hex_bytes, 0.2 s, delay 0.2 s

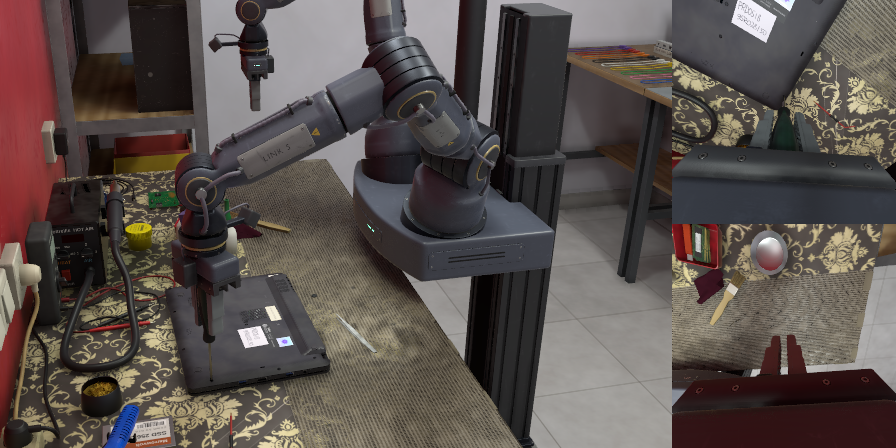R -186 514 1837, 0 100 0, -24 0 97, 8. L -185 622 1034, 0 100 0, 66 0 -75, 26. Base. Camera 747, 0 41 91, 100 -1 0

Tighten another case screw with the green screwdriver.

8047FB800800800800EB77FD7FE7987FF7FF7D7FFF800800800
